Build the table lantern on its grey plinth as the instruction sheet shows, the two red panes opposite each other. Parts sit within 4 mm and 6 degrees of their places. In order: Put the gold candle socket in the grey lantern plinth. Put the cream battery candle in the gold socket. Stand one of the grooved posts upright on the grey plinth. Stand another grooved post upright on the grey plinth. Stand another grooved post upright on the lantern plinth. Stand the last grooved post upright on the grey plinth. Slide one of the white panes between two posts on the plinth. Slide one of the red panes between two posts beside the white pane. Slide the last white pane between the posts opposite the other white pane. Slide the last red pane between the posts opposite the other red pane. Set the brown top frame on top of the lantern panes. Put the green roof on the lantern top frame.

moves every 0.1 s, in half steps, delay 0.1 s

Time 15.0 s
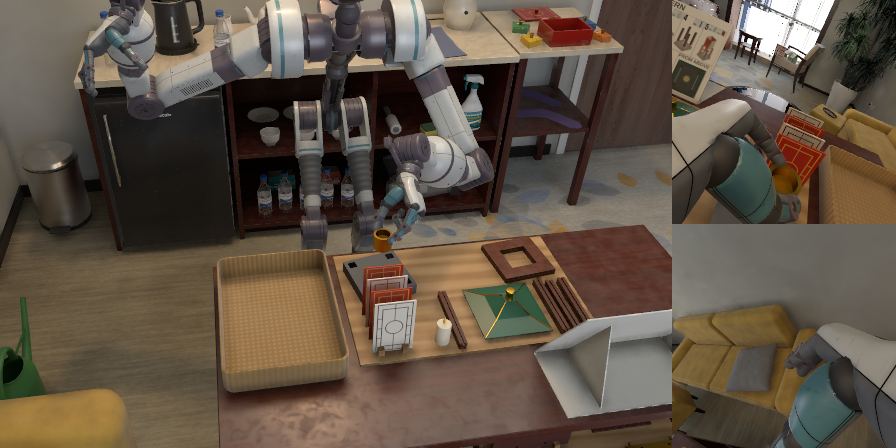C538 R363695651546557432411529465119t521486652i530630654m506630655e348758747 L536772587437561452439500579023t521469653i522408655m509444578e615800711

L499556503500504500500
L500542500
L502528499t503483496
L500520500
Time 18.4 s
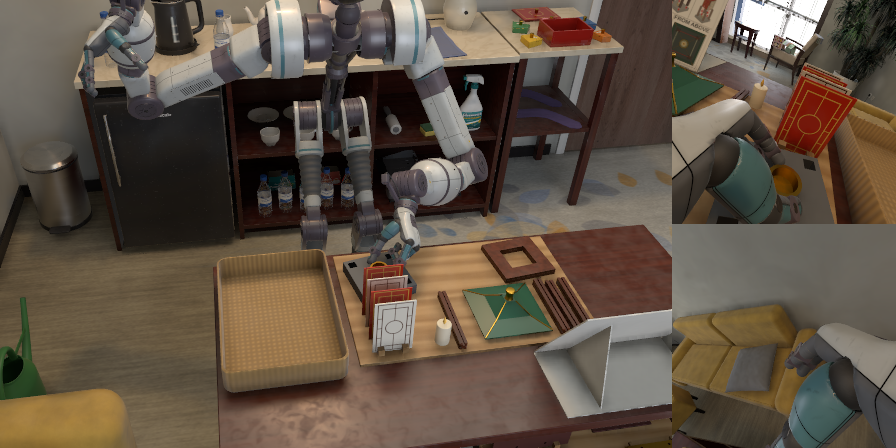C538 R363695651546557432411529465119t521486652i530630654m506630655e348758747 L535798588436562454441500581026t522471653i521406655m509444578e614808724

L500446500499502498500t500509500i500494500m500501504e515480473
L502418496499504498500t499509500i500495500m500502509e516470460
L505402494500506500500t499502500i500503500m500502509e516464450
L512394482501506502500m500500508e521454439
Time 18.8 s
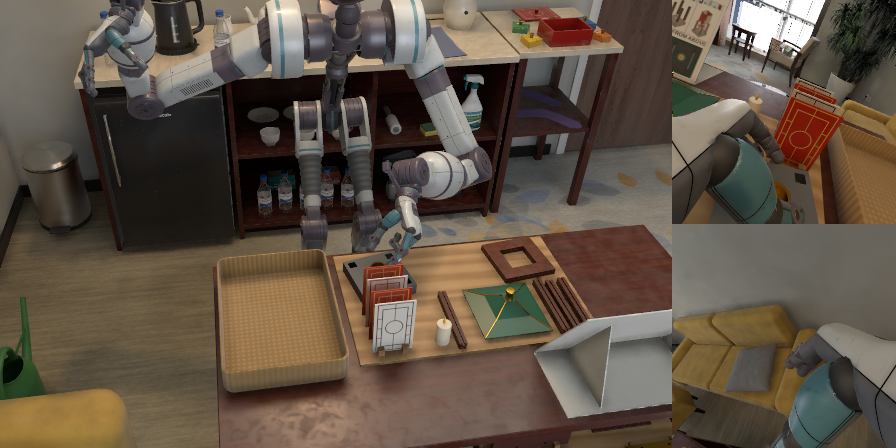C538 R363695651546557432411529465119t521486652i530630654m506630655e348758747 L535786588436562454442501582036t522479653i521401655m509446585e616804719

L520398472501508502500i500505500m500500506
L533404453500510500500
L543418439500510500500m500500502
L554438424500510500500
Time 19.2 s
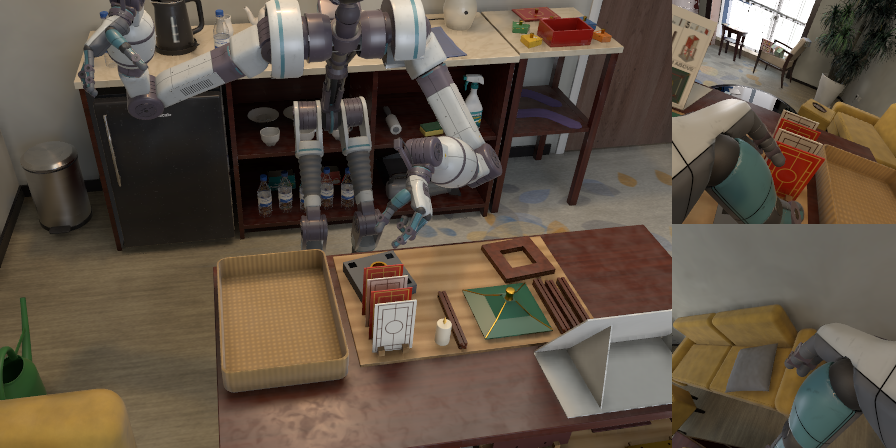C538 R363695651546557432411529465119t521486652i530630654m506630655e348758747 L540766581433562458447500585031t522477653i522406655m509446592e620795707

L560456415500510500500e526442453
L566476409500510500500e523446460
L566490409498510501500e515452463
L565504407499510503500e507460464
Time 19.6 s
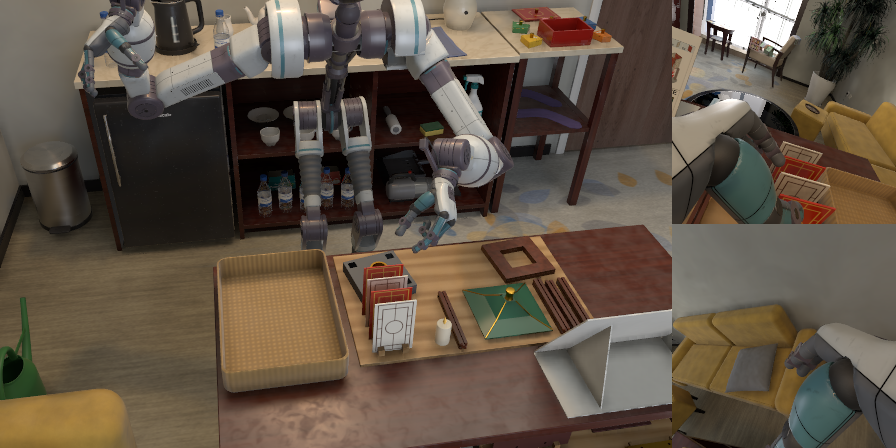C538 R363695651546557432411529465119t521486652i530630654m506630655e348758747 L552758564430562463453500589031t522477653i522406655m509446592e625783697

L565516407498508501500e501462463
L562532411500508500500
L559550416500508500500
L550572429500508500500
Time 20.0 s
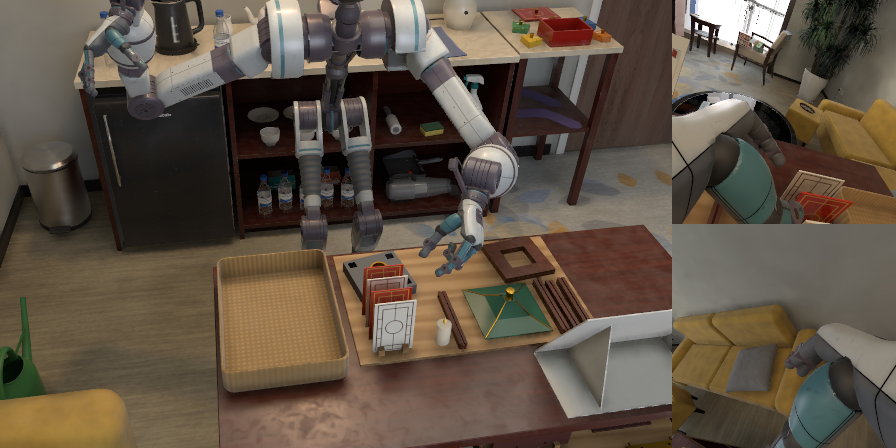C538 R363695651546557432411529465119t521486652i530630654m506630655e348758747 L564761546427561469460499592031t522477653i522406655m509446592e626775689

L540590441498506501500
L526600460498506501500
L516598477500504500500
L508586490499502498500
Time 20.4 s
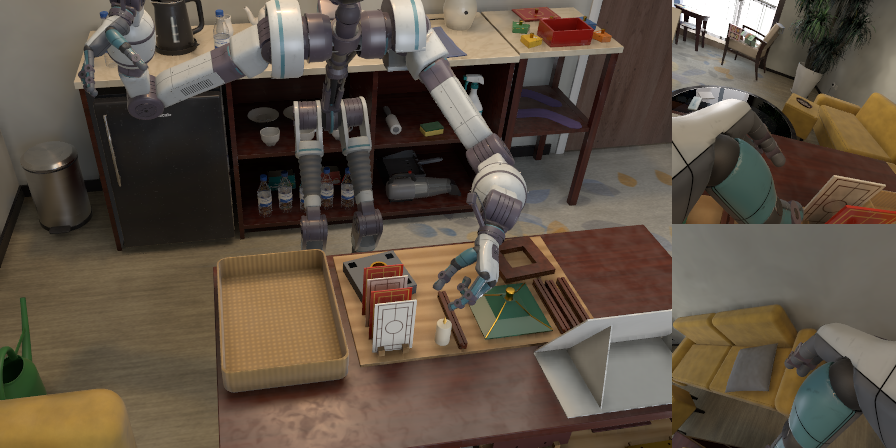C538 R363695651546558432411529465119t521486652i530630654m506630655e348758747 L571778535425560473465499594031t522477653i522406655m509446592e621773685

L502566496499502498500
L499536498
hold
hold
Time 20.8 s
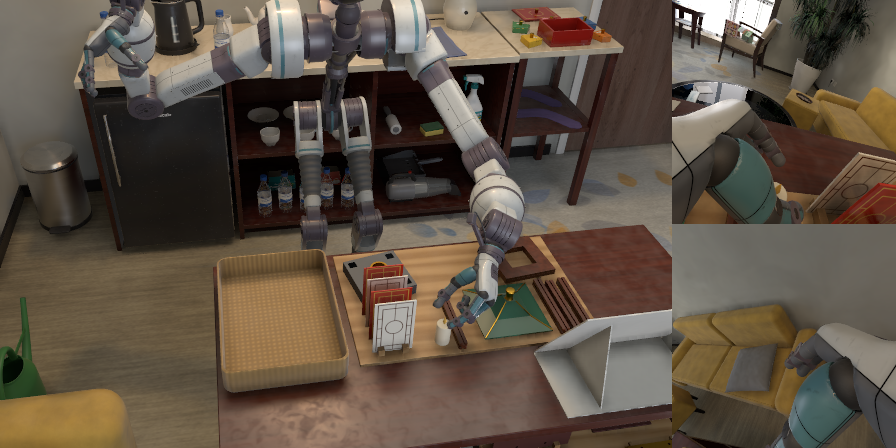C538 R363695651546557432411529465119t521486652i530630654m506630655e348758747 L572789535425560473467500594031t522477653i522406655m509446592e618777686

hold
L503524501
L503546501501500502500t500499500i500502500
L503558501
L502546499t500494499i501507499m500500499
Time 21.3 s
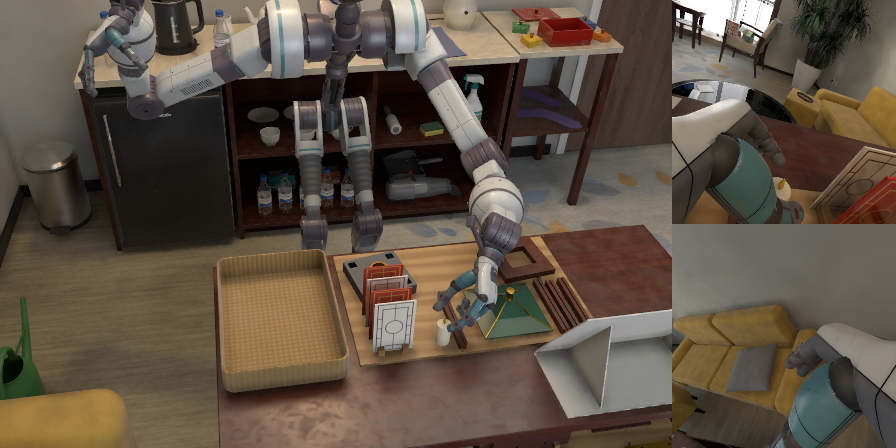C538 R363695651546557432411529465119t521486652i530630654m506630655e348758747 L572793535425560474467500594030t522477653i522407655m509446592e618778686

L502526499t499498500i500502500m500500501
L500510500t500496500i501504500m500499500
Lt500501500i500499500m500500501
Lt500500501i500501500
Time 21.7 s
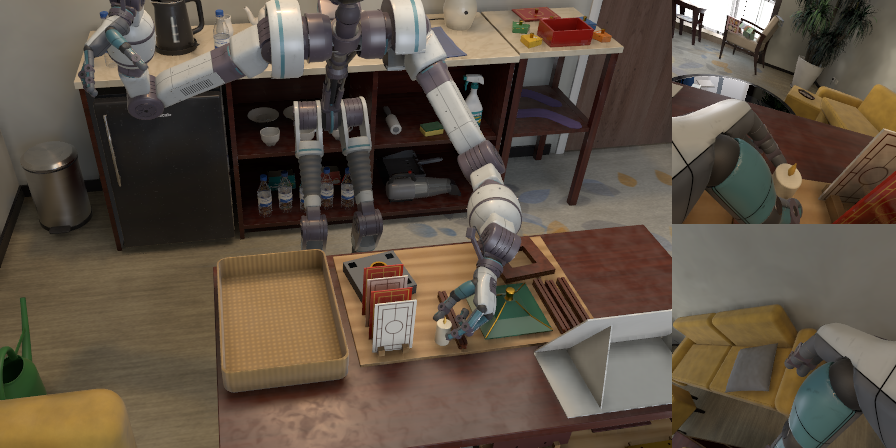C538 R363695651546557432411529465119t521486652i530630654m506630655e348758747 L573799535424560474466499594024t521473653i522412655m509446592e616780687

Lt500497500i500503500
Lt500495500
Lt500495500i500504500
Lt500496500i500504500
Lt500496500i500504500
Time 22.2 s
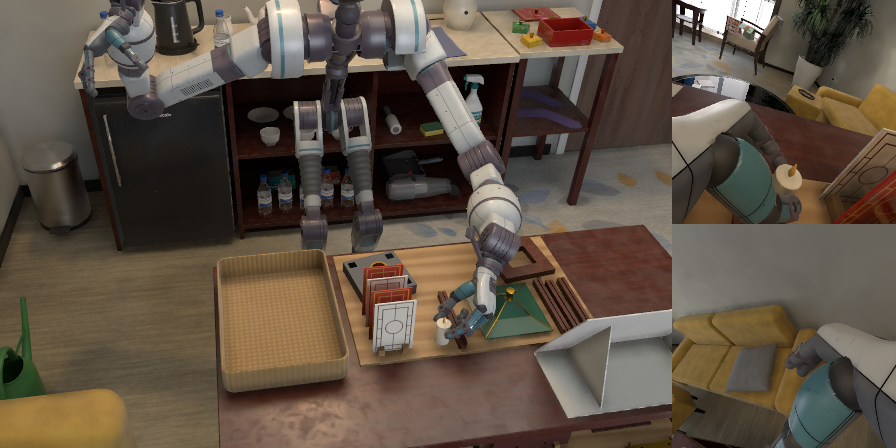C538 R363695651546557432411529465119t521486652i530630654m506630655e348758747 L573799535425560474466499594019t522469653i523414655m509446593e616780687

Lt500496499m500500499
Lt500490498i501509498m500500496
L500498500t501486496i502514496
L500484500m500500496e509492499
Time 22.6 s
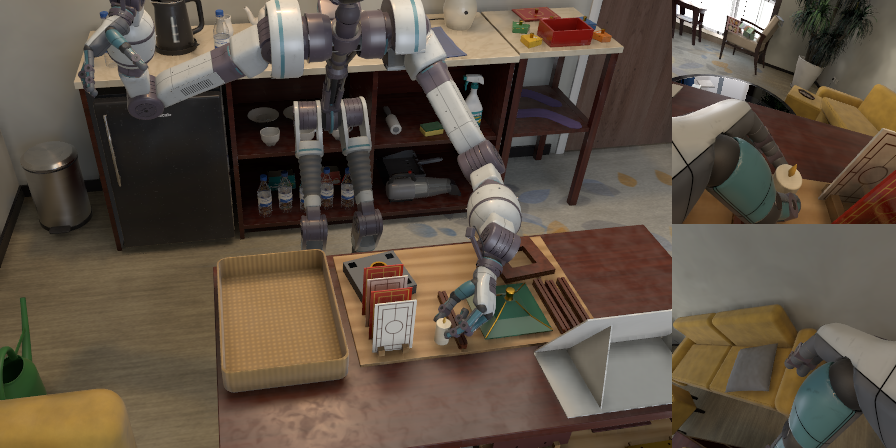C538 R363695651546557432411529465119t521486652i530630654m506630655e348758747 L573799535425560474466499594016t521467653i523416655m509446591e616780687

L500468500t501485496i502515496m500500496e513486498
L500460500m500500496
L500466500m500500496
L500478500t502485497m500500496
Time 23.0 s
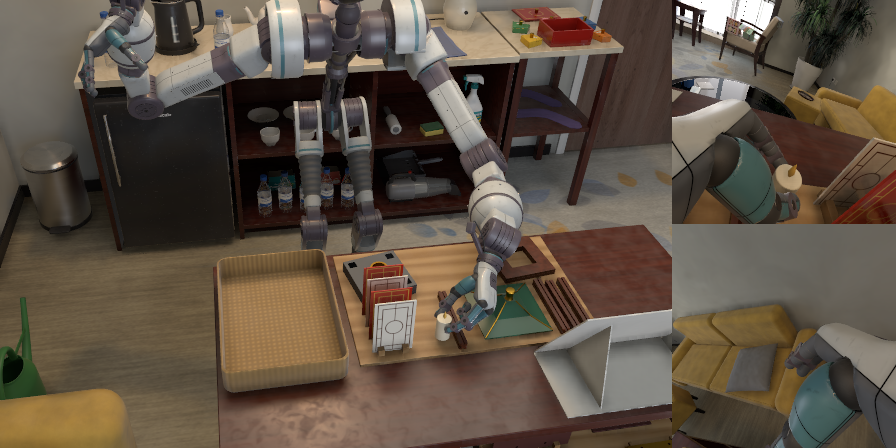C538 R363695651546557432411529465119t521486652i530630654m506630655e348758747 L573794535425560473466499594016t521467653i523417654m509446586e618778686

hold
Lm500500496
hold
hold
